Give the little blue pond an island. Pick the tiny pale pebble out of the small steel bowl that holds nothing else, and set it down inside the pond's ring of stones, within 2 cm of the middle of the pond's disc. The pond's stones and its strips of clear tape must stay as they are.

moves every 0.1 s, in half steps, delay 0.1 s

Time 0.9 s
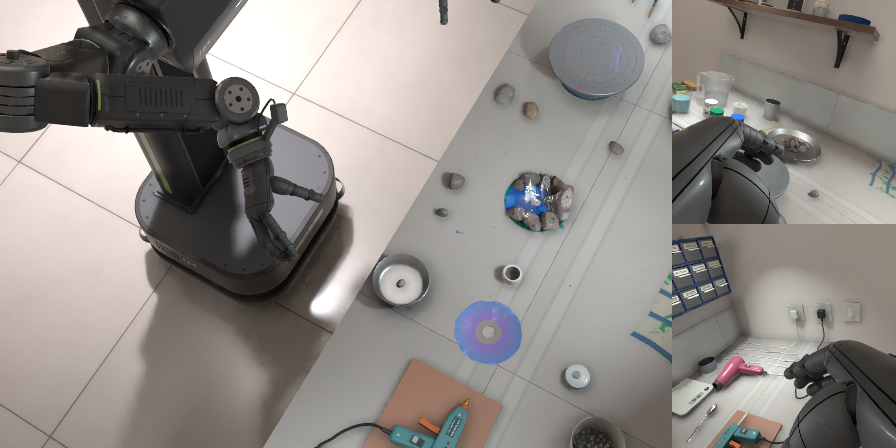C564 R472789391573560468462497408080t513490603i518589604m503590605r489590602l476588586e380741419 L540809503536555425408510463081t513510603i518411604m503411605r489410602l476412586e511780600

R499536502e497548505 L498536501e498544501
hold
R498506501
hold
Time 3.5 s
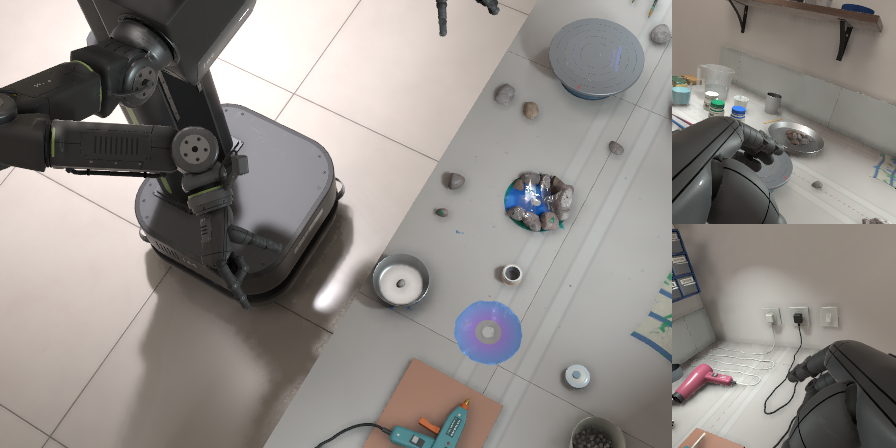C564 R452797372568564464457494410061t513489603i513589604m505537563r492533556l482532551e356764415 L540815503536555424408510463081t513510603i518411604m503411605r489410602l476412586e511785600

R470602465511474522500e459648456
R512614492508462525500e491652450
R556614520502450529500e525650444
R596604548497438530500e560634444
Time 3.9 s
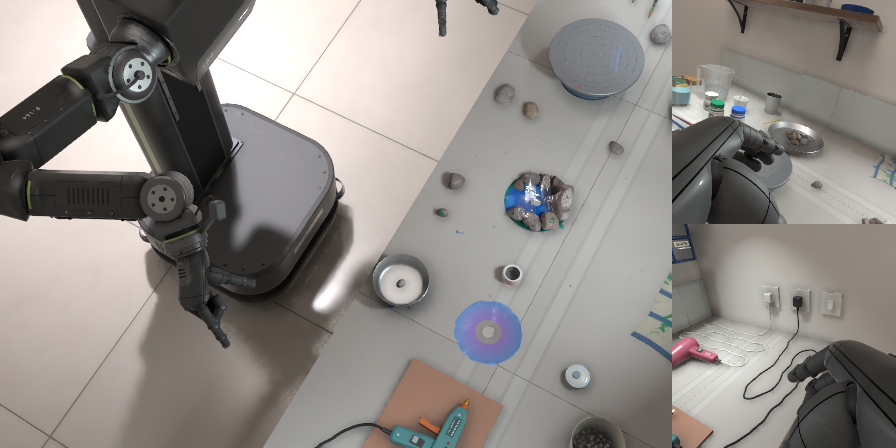C564 R447814366564574479473496404061t513489603i513589604m505537563r492533556l482532551e351788408 L540815502536555425408510463081t513510603i518411604m503411605r489410602l476412586e511785600

R625584574487428531500e588616446 Le501500502
R642562594476420530500e608592450
R649534609465418530500e623560456
R642516615457418530500e627530465
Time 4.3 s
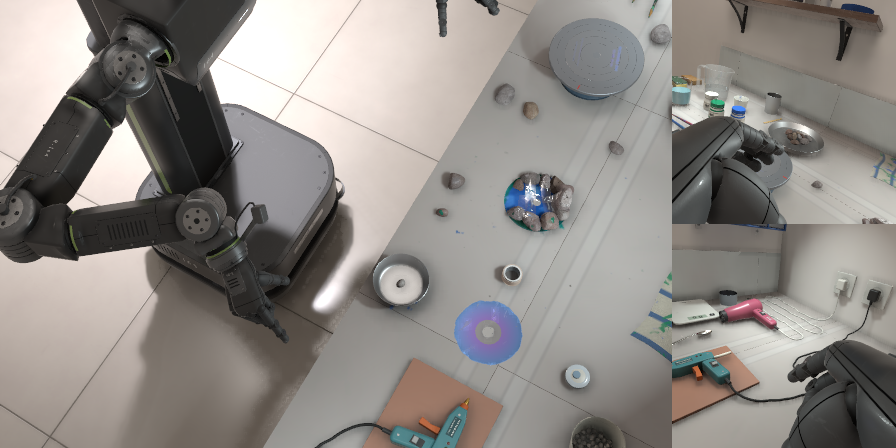C564 R467828378554584497515487402061t513489603i513589604m505537563r492533556l482532551e367805399 L540815502536555425408510463081t513510603i518411604m503411605r489410602l476412586e511785600

R630500615451424530500e623504473
R610490606447430527500e614484482
R590484594449440524500e599472488
R569482575453450519500e582468496
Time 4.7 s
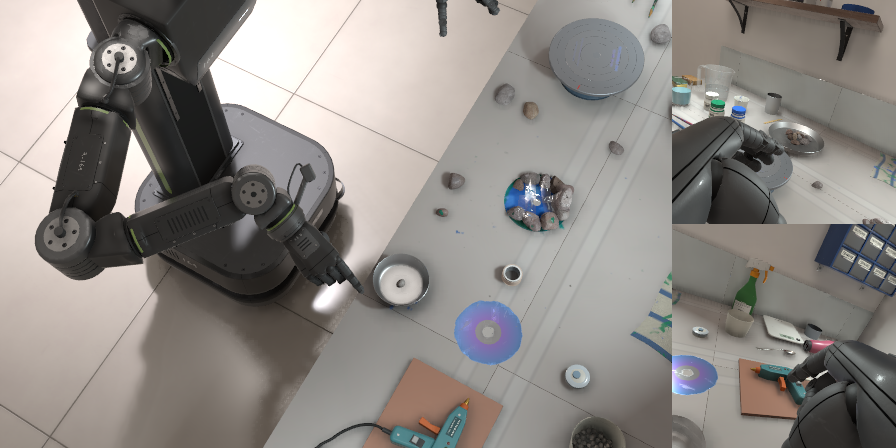C564 R489829396539592493558470424061t513489603i513589604m505537563r492533556l482532551e387805395 L540815502536555425408510463081t513510603i518411604m503411605r489410602l476412586e511785600

R549484558460462514500e563468500 Le500498500
R533486540472474511500e547474502
R518492524483484505500e530484503
R508494512
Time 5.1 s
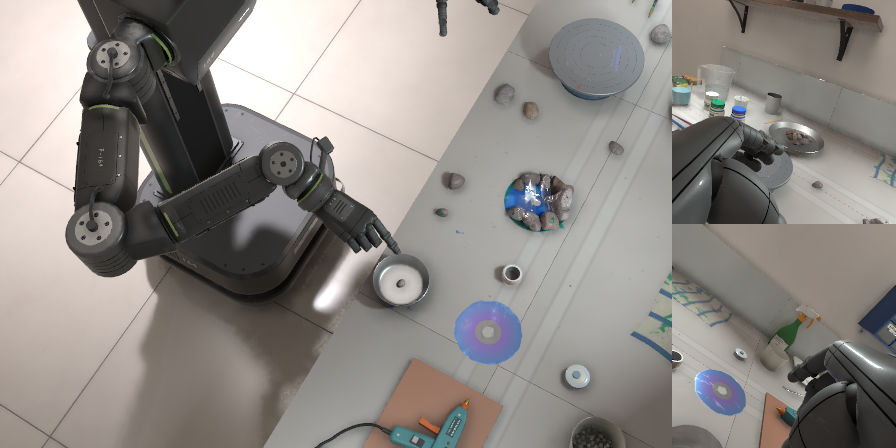C564 R498827405533592480575462446061t513489603i513589604m505537563r492533556l482532551e396800394 L540815503536555425408510463081t513510603i518411604m503411605r489410602l476412586e511785600

hold
R498498501500500500500
hold
hold
hold
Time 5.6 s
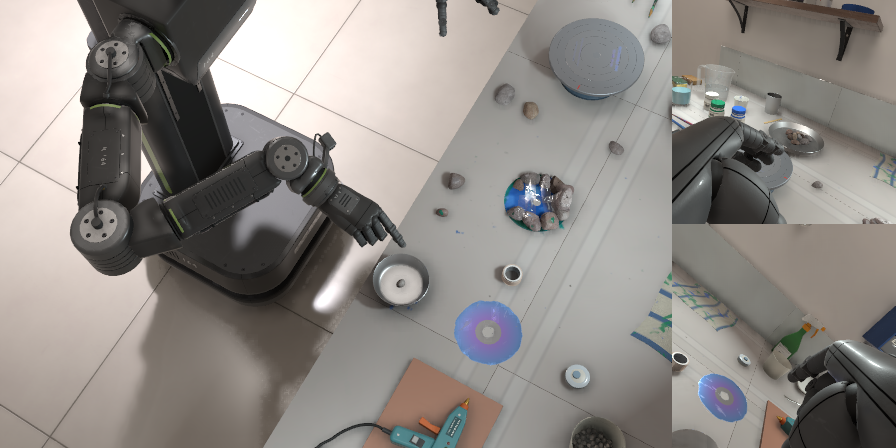C564 R498827405533592479576461448061t513489603i513589604m505537563r492533556l482532551e396800394 L540815503536555425408510463081t513510603i518411604m503411605r489410602l476412586e511785600

hold
R497498503
hold
hold
R496498501
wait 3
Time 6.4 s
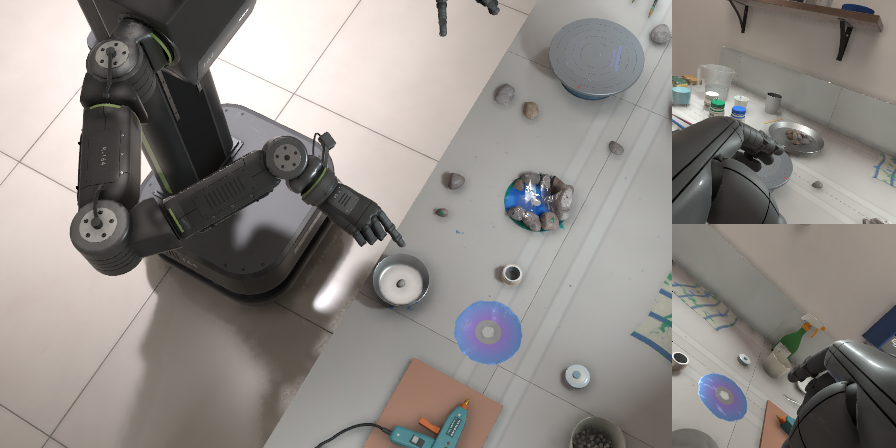C564 R498827405533592479576461448061t513489603i513589604m505537563r492533556l482532551e396800394 L540815503536555425408510463081t513510603i518411604m503411605r489410602l476412586e511785600

R502514499501500502500t500504501i500496501
R504532499504500505500t500508501i500491500
R505546496504500507500t500511496i500488494
R505548496504500507500t500513490i500486487
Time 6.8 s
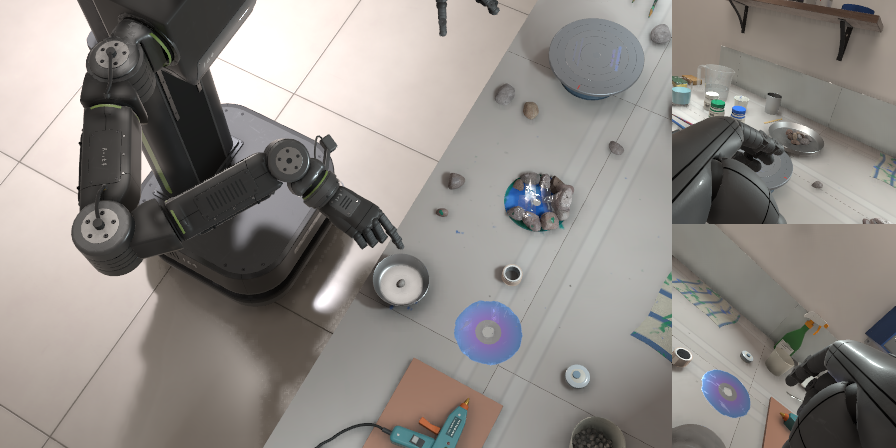C564 R498831405531593481577464448048t513497604i513579604m505537563r492533556l482532551e397801394 L540815503536555425408510463081t513510603i518411604m503411605r489410602l476412586e511785600

R505548496504500507500t500512487i500489488
R504546499504500507500t500510489i500490492
R504544499504500507500t501511494i501490497
R503544497504500507500t501511498i501490500
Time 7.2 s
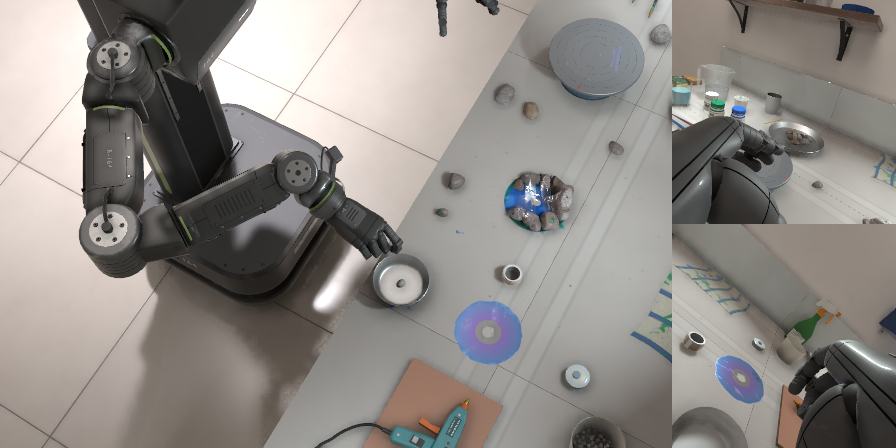C564 R499839405527595483578468447026t513512591i513565591m505537563r492533556l482532551e399803395 L540815503536555425408510463081t513510603i518411604m503411605r489410602l476412586e511785600

R505540496504500507500t500505500i500495500
R505540496504500507500t500502500i500496500
R504536499
R502534499504498505500
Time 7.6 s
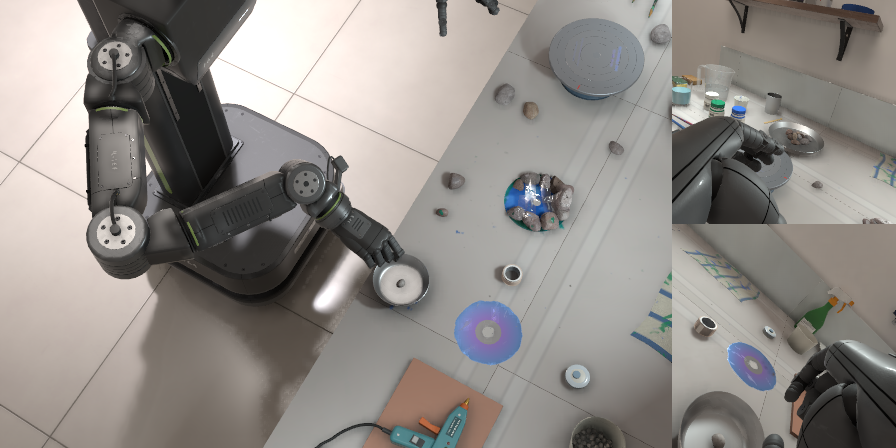C564 R500846404523596486580473446017t514517591i514558592m505537563r492533556l482532551e400805395 L540815503536555425408510463081t513510603i518411604m503411605r489410602l476412586e511785600

R501530498t500503500i500499500
R501528498502500506500t500504500
R502522499501500504500t500501499i500498499
R502520499501500504500t501505498i501494498m500500498r500501498l500500498
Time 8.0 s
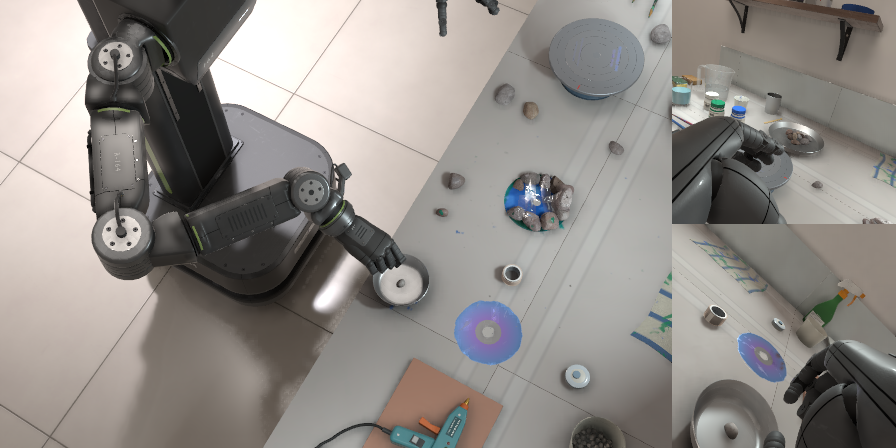C564 R501851404521597487581476446014t514520591i514557591m505537563r492533556l482532551e402807395 L540815503536555425408510463081t513510603i518411604m503411605r489410602l476412586e511785600

R502516499t501500500i500499500m500500499r500501500l500500499
R500512500501500502500t501504499i501497499m500500499r500500499l500501499
R500508500t500500501i499503501m500500501r500500501l500500501
R500506500
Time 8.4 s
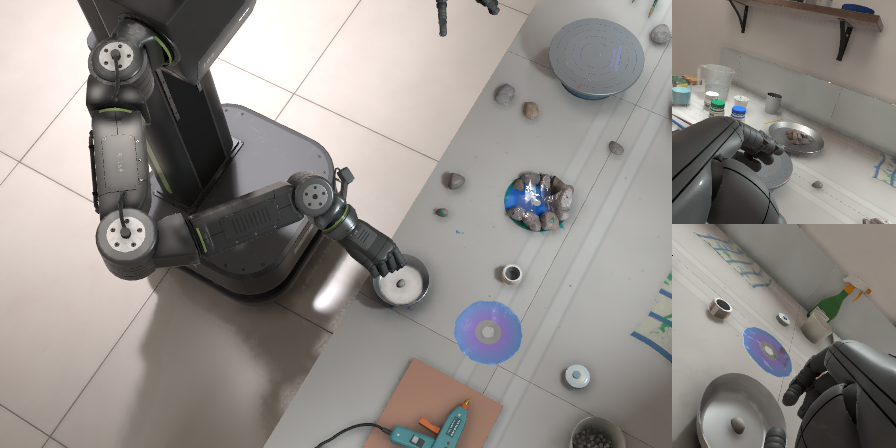C564 R501854403519597488581477446010t515523590i515554590m505537562r492534555l482533549e402808395 L540815503536555425408510463081t513510603i518411604m503411605r489410602l476412586e511785600

Ri499503501
hold
Rt500499500
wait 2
L498500501
R498496501e502498499 L498506501e502512499
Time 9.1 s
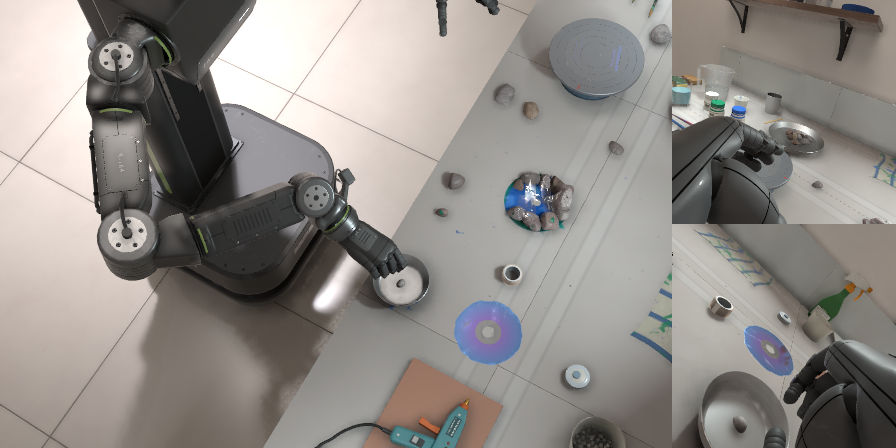C564 R501854403519597488581477446012t514522590i514557591m505537562r492534555l482532550e403808395 L540815503536555425408510463081t513510603i518411604m503411605r489410602l476412586e511785600

Re502502499 L498514501e502520499
Re500510500 L499524502e500528500
Re500518500 L499530502e500534500
Re500524500 L498538501e500540500
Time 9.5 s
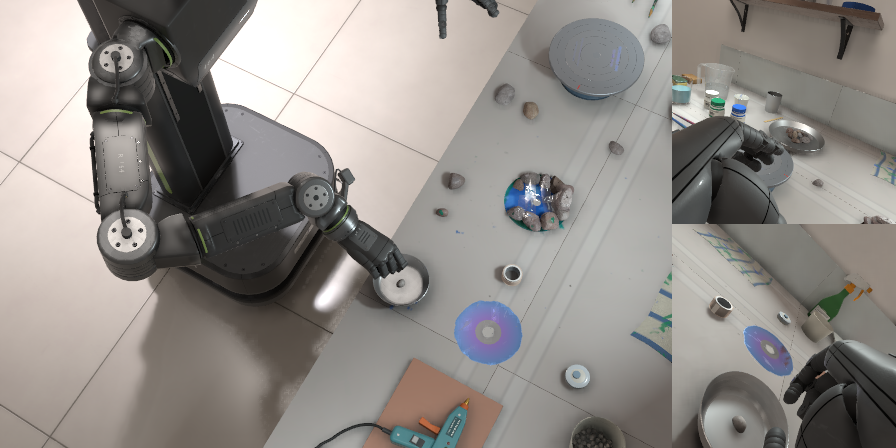C564 R501854403519597488581477446013t514522590i514557591m505537562r492534555l482532550e402809395 L540818503536555425408510463081t513510603i518411604m503411605r489410602l476412586e511789601

Re500528500 L498544501e499546498
Re500532500 L498548501e501550498
Re500530500 L498548501e501550498
Re502532499 L498548501e502550499
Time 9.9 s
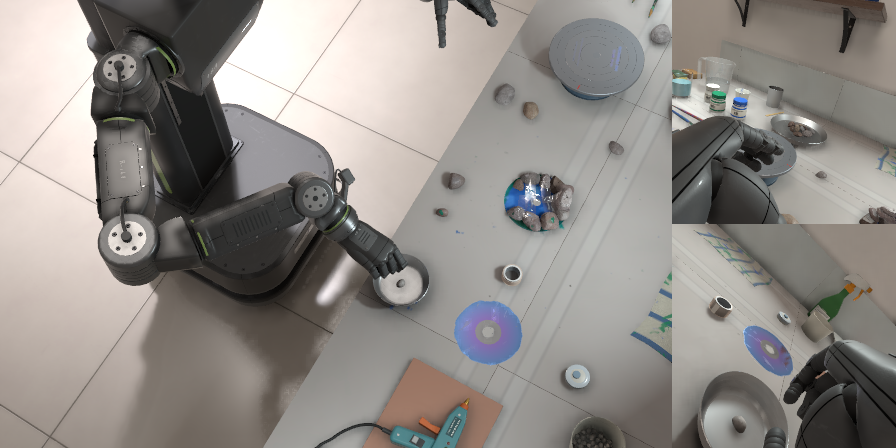C564 R501854403519597488581477446013t514522590i514557591m505537562r492534555l482532550e402814395 L540826503536555425408510463081t513510603i518411604m503411605r489410602l476412586e511797600

Re502532499 L496548501e500550500
Re502530501 L498544501e500548500
R498500501e502526501 L498538501e500542500
Re502520501 L498532501e502534499
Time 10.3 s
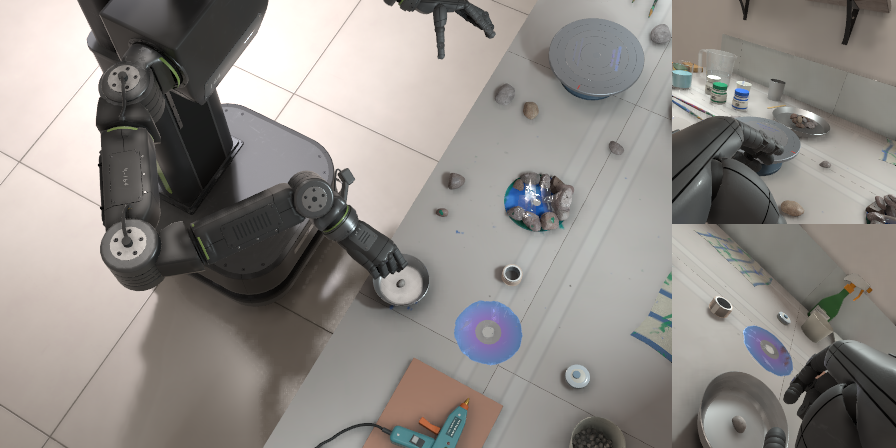C564 R501854403519597488581477446013t514522590i514557591m505537562r492534555l482532550e402819395 L540834503536555425408510463081t513510603i518411604m503411605r489410602l476412586e511805600

Re502516501 L498522501e502524499
L498514501
hold
hold
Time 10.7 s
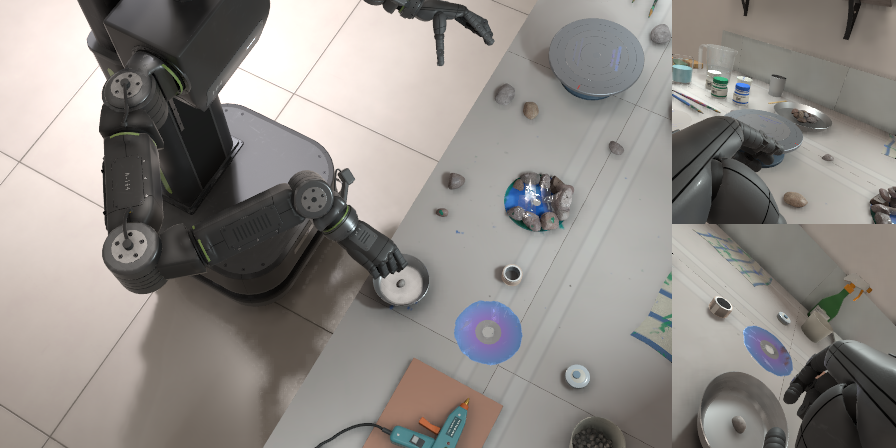C564 R501854403519597488581477446013t514522590i514557591m505537562r492534555l482532550e402821395 L540837502536555425408510463081t513510603i518411604m503411605r489410602l476412586e511808600

hold
R499502502502500501500
R502506499503502503500t500502500i500498500
R508510498506506506500t500505499i501495499m500500498r500500499l500501498
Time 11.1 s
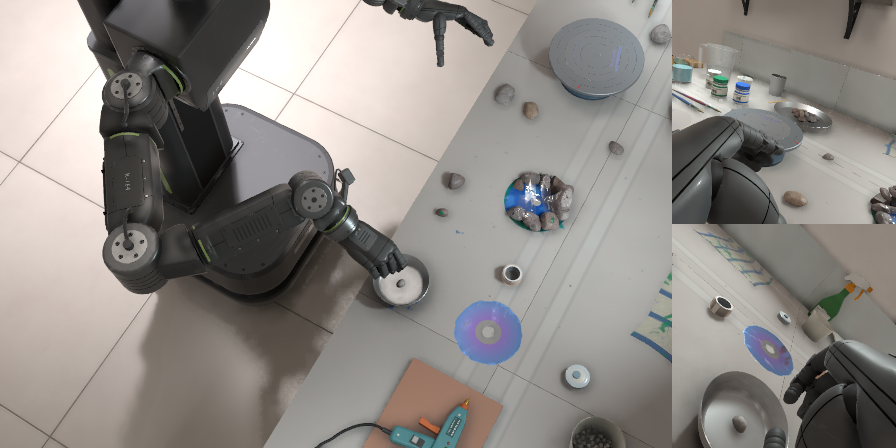C564 R501854403519598489581478446012t514522590i514557591m505537562r492534555l482532550e402821395 L540838502536555425408510463081t513510603i518411604m503411605r489410602l476412586e511808600

R515516493507512510500t500502500i500498500m499500500r500499500l500501500
R520524492510516514500i500501500m500500501
R524532490514518517500m500500501r500500501l500500501e547494511
R524538489514520519500t500499500i500501500e555486515
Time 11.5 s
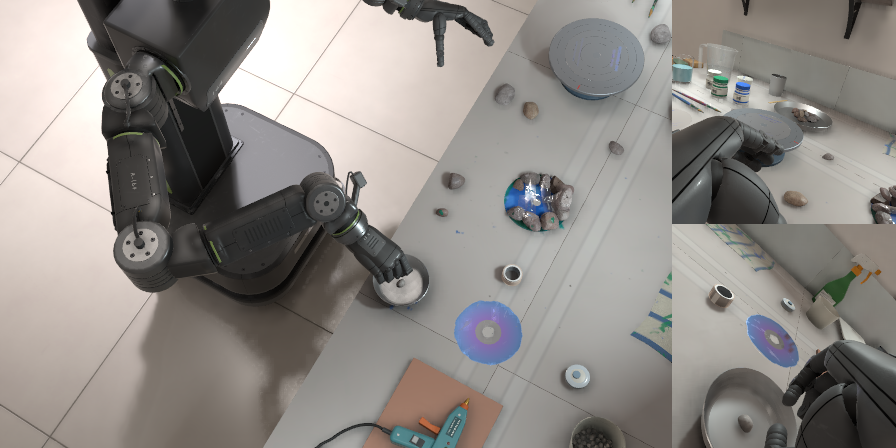C564 R504858402511599493578487438009t514524590i515556591m505536562r492533555l482533550e408821396 L540838502536555425408510463081t513510603i518411604m503411605r489410602l476412586e511808600

R522540489514520519500t500499500e551478516
R518542490512520517500e549482516
R513542494510516514500e538490514
R507540496507512508500e526504509
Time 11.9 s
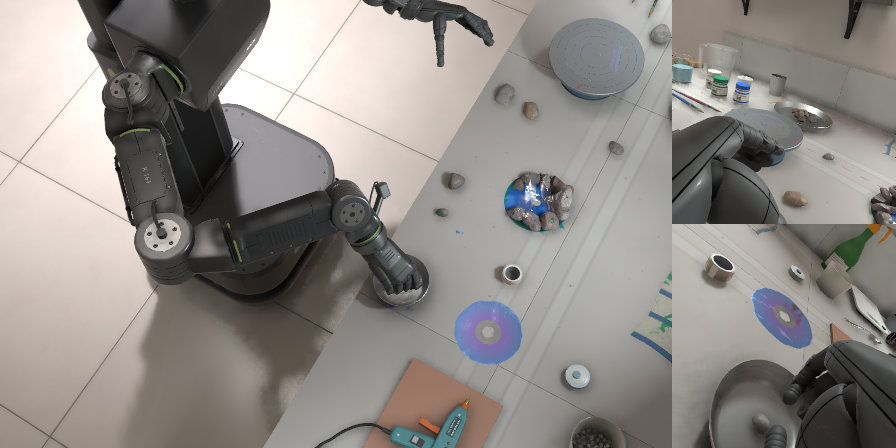C564 R507865401500600501571500430010t514523590i515556591m505536562r492534556l482533550e416818398 L540838502536555425408510463081t513510603i518411604m503411605r489410602l476412586e511808600

R502534499504506505500
R500524500
R500516500
R498512501
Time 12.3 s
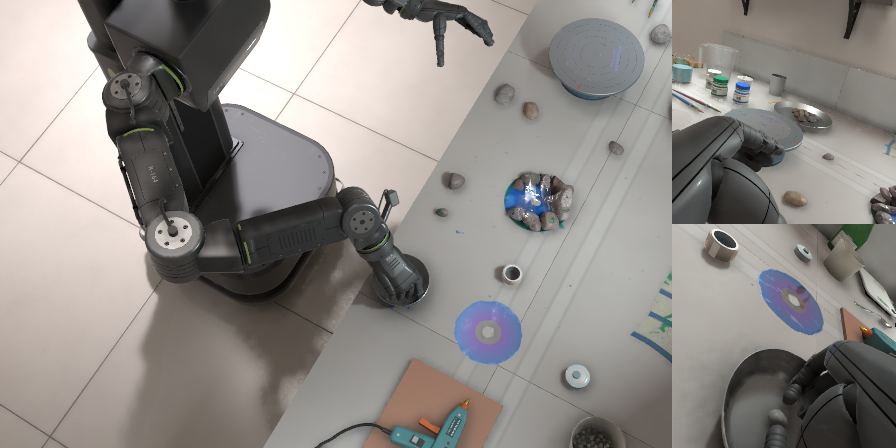C564 R508870400498600502569503428010t514523590i515556591m505536562r492534556l482533550e418819399 L540838502536555425408510463081t513510603i518411604m503411605r489410602l476412586e511808600

R498508501
hold
hold
hold
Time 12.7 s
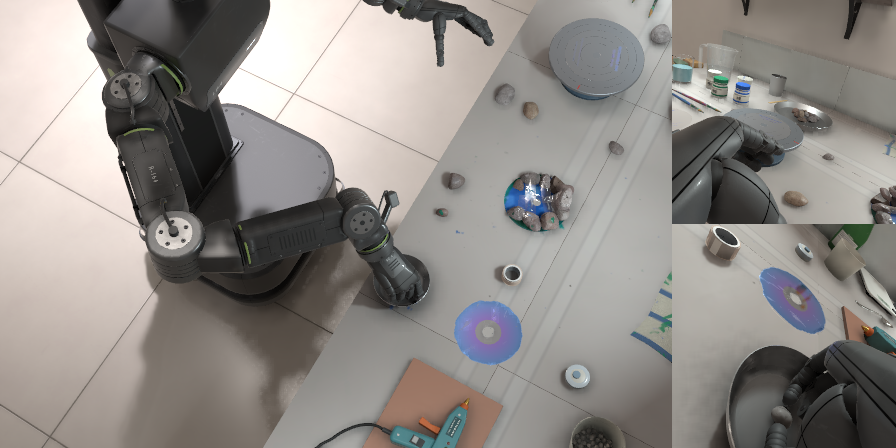C564 R508871400498600502569503428009t514524590i515555591m505536562r492534556l482533550e418820399 L540838503536555425408510463081t513510603i518411604m503411605r489410602l476412586e511808600

hold
Rt500498501i500501501
R498504501
hold
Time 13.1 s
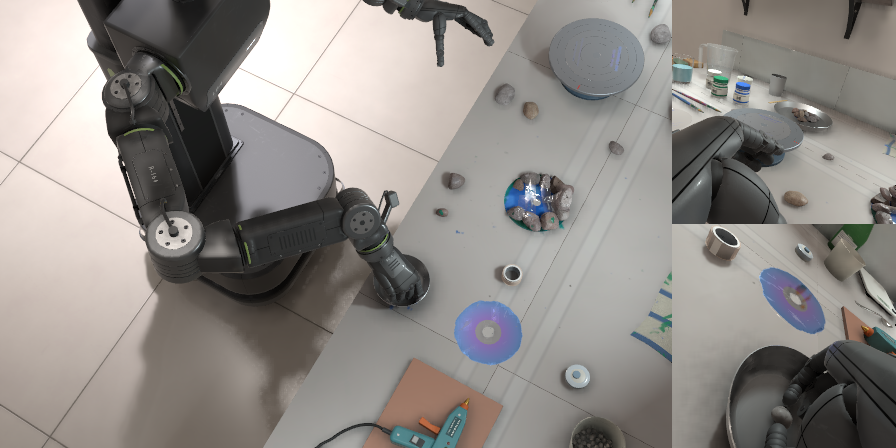C564 R508871400498600502569502428009t514524590i514556592m505536562r492534556l482533550e418820399 L540838503536555425408510463081t513510603i518411604m503411605r489410602l476412586e511808600

Rt500498501
hold
hold
Rt500498500
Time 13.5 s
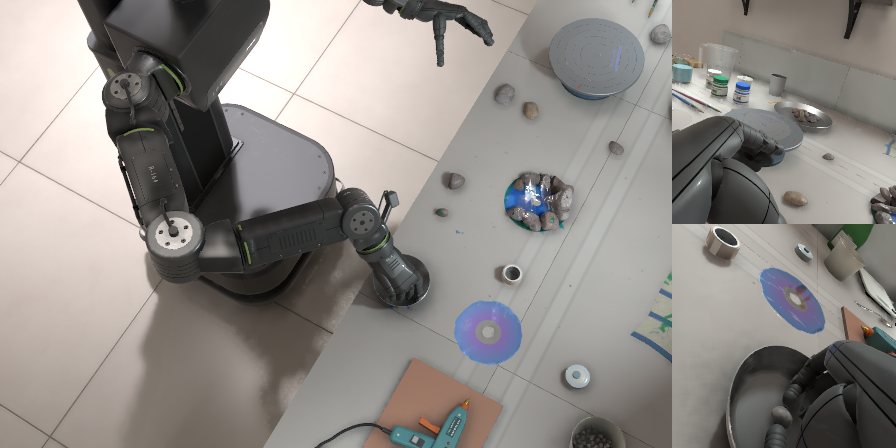C564 R508871400499600502569502428010t514524591i515556592m505536562r492534556l482533550e418820399 L540838503536555425408510463081t513510603i518411604m503411605r489410602l476412586e511808600

hold
Rt500497500i499500500
hold
Rt500499500i500499499
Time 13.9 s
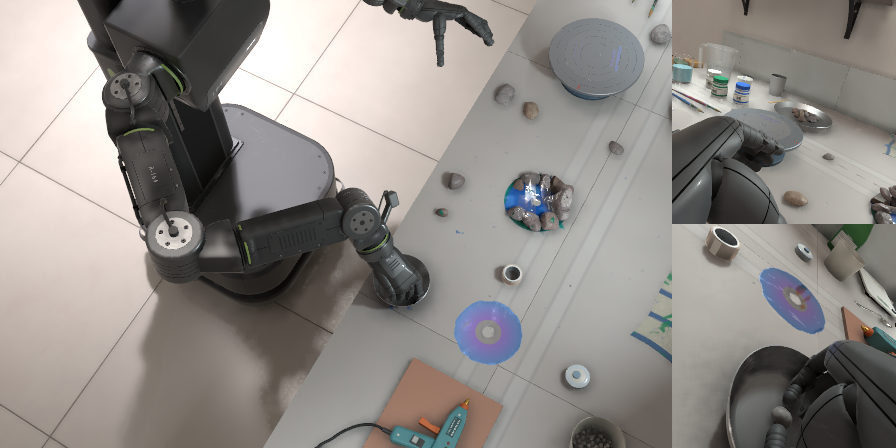C564 R508871400499600502569502428010t514524590i514555592m505536562r492534556l482533550e418820399 L540838503536555425408510463081t513510603i518411604m503411605r489410602l476412586e511808600

R498506501t500502500i500497499m500500499r500500499l501500499
Rt500503499i501495498m500500497r500500497l501500498
Rt500503499
Rt500503499m500500497l500500498
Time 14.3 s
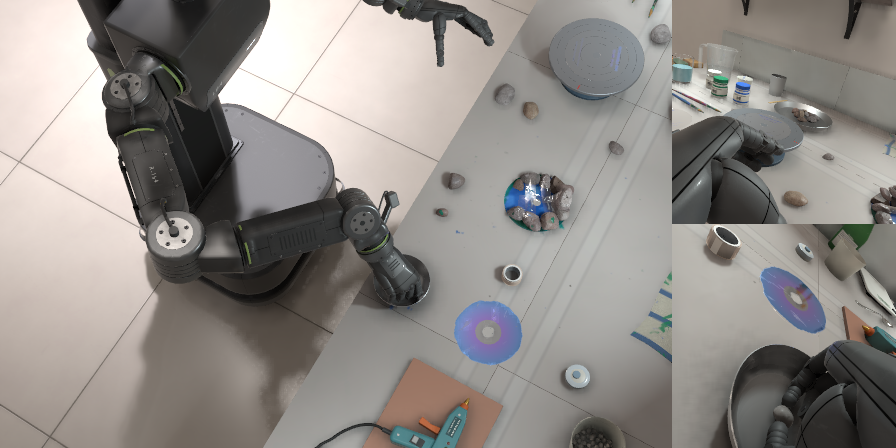C564 R508871400498600502569503428005t514526589i515551590m505536560r492534554l482533549e418820399 L540838503536555425408510463081t513510603i518411604m503411605r489410602l476412586e511808600

Ri500498500m500500497r500500498l500500498
Rr500500498
Rt500502500i500498500m500500497r500500498l500500498
R498500501i500498500r500500498
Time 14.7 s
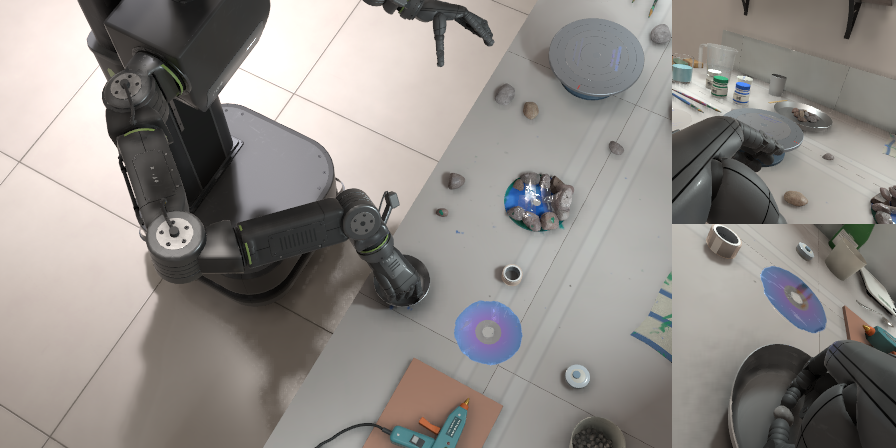C564 R508872400498600502569503428003t514528589i515550590m505536557r492534551l482533547e418820399 L540838503536555425408510463081t513510603i518411604m503411605r489410602l476412586e511808600

Rt500503500i500497500m500500498r500500498l500500498
R498498501m500501498r500501498l500501498
hold
R498498501t501504499i501497499
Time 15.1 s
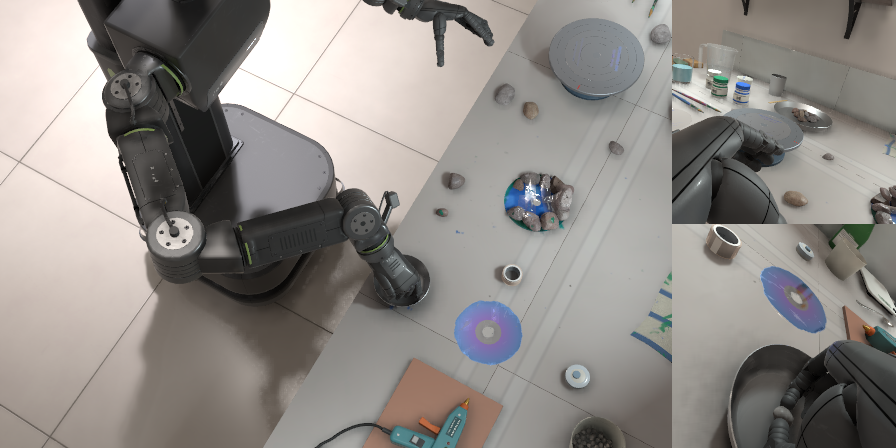C564 R508871400498600502569503428003t514528590i515550591m505537554r492534549l482534544e418820399 L540838503536555425408510463081t513510603i518411604m503411605r489410602l476412586e511808600

R498498501r500501499
R498496501i501496499
hold
hold
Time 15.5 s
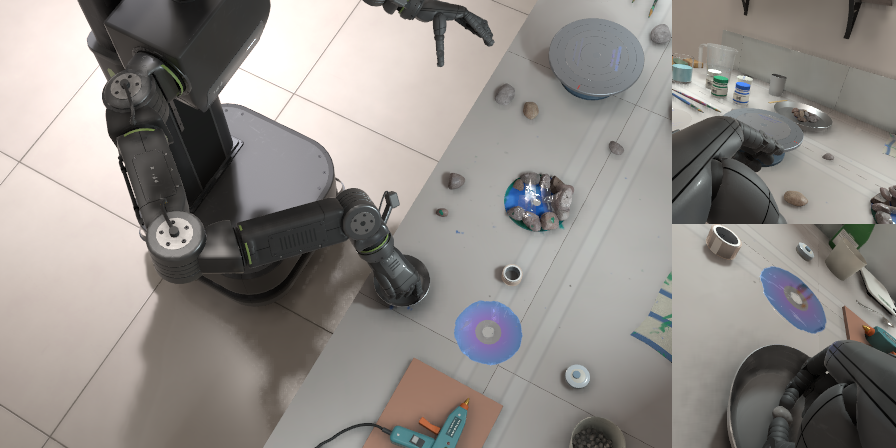C564 R508871400498600502569503428002t515528590i516549591m505537554r492535548l482534544e418820399 L540838502536555425408510463081t513510603i518411604m503411605r489410602l476412586e511808600

hold
R498488501502502499500
R498480501501504498500
R501472502503504495500
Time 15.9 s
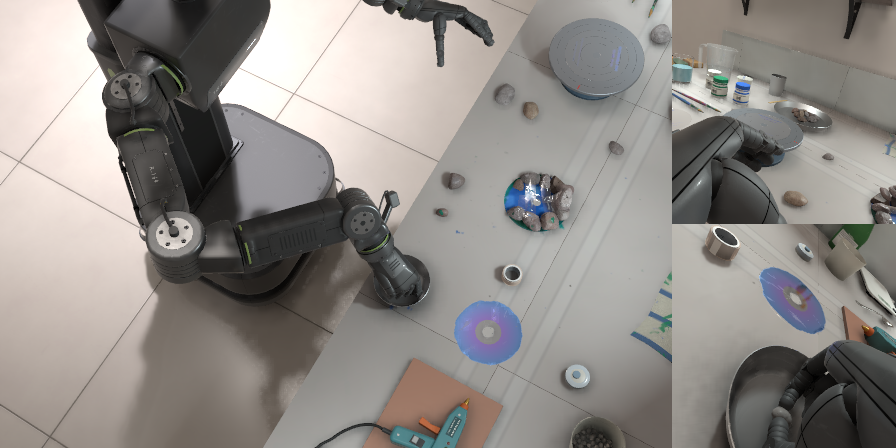C564 R508870400498600503568503427002t515528590i516549591m505537554r492535548l482534544e418819399 L540838502536555425408510463081t513510603i518411604m503411605r489410602l476412586e511808600

R501470504504506493500e498482501
R506466506507508489500e496474501
R511464509508512485500e499474502
R522460516511516482500
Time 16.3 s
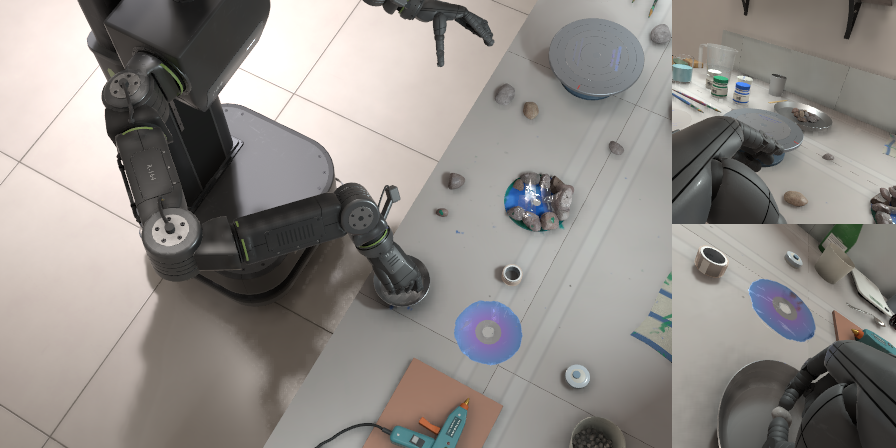C564 R509865401504600506565502424002t515528590i516549591m505537554r492535548l482534544e417816399 L540838502536555425408510463081t513510603i518411604m503411605r489410602l476412586e511808600

R533458525514520477500
R549454537517524474500
R565456549518526469500
R583462560518526469500
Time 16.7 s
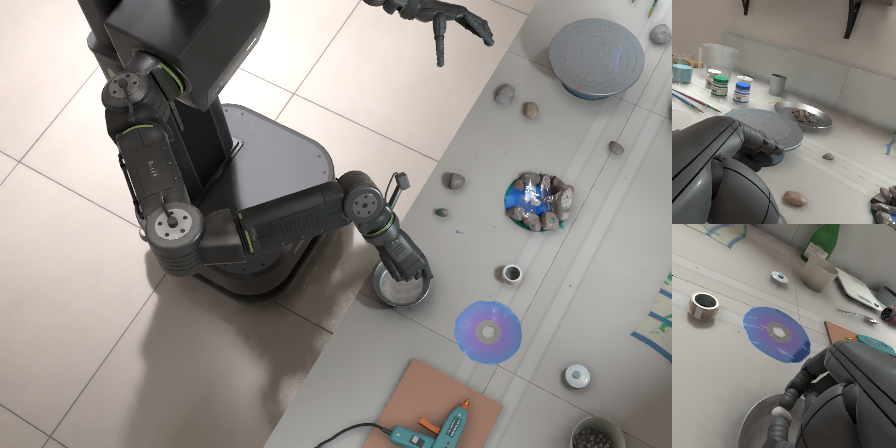C564 R517857406519597513555500417002t515528590i516549591m505537554r492535548l482534544e422814401 L540838502536555425408510463081t513510603i518411604m503411605r489410602l476412586e511808600

R597470571516522472500
R605478576516520476500
R610486579513516479500
R610496579509512483500
